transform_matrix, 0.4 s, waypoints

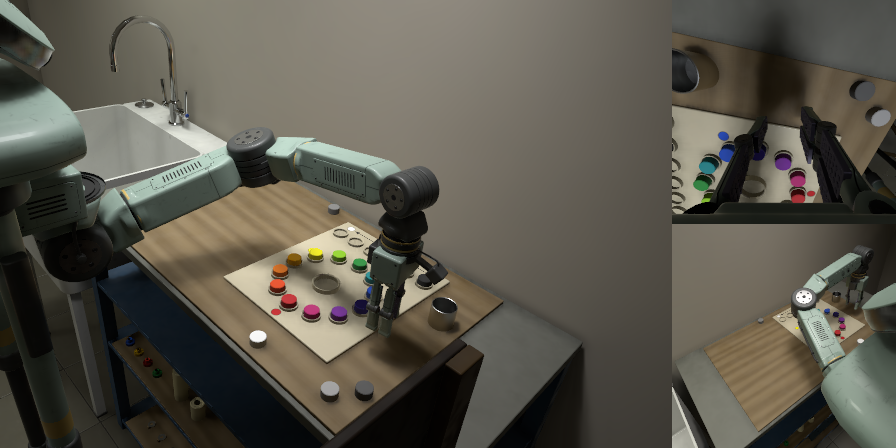R 574 -445 77, 0 0 -100, -98 -19 0, 42. Base. Camera -29 -850 678, 64 58 -51, 71 -70 9
matrix: 0.194 -0.981 0.000 0.574 -0.981 -0.194 0.001 -0.445 -0.001 -0.001 -1.000 0.077; gripper: 0.042
base: 0.000 0.000 0.000

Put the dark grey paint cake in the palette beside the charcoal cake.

matrix: 0.253 -0.967 -0.008 0.476 -0.967 -0.253 -0.005 -0.498 0.003 0.009 -1.000 0.068
